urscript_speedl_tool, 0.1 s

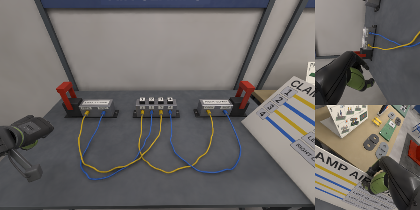R 628 288 337, -23 97 8, 97 22 11, 0, tips 15 32 124, 23 47 125, 6 47 123, -9 40 60, -21 40 54. L -397 368 289, -60 76 24, -36 0 -93, 15, tips 15 -25 124, 15 -68 125, 7 -43 74, -10 -40 66, -21 -39 59. Base. Head 0 37. Camera 531, 0 61 80, 100 0 0

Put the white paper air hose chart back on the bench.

speedl(in_tool([0.002, -0.089, -0.023, 0.00, 0.00, 0.00]), a=5) # right
rq_move(255) # right
set_thumb([0.000, 0.000, 0.000]) # right
set_index([0.000, 0.000, 0.000]) # right
set_middle([0.000, 0.000, 0.000]) # right
set_ring([0.001, 0.010, -0.017]) # right
set_little([0.000, 0.003, -0.013]) # right
speedl(in_tool([0.000, 0.000, 0.000, 0.00, 0.00, 0.00]), a=5) # left
rq_move(213) # left
set_thumb([0.000, 0.000, 0.000]) # left
set_index([0.000, 0.000, 0.000]) # left
set_middle([0.000, 0.000, 0.000]) # left
set_ring([0.000, 0.000, 0.000]) # left
set_little([0.000, 0.000, 0.000]) # left
set_base([0.000, 0.000, 0.00])
set_head([0.00, 0.00])
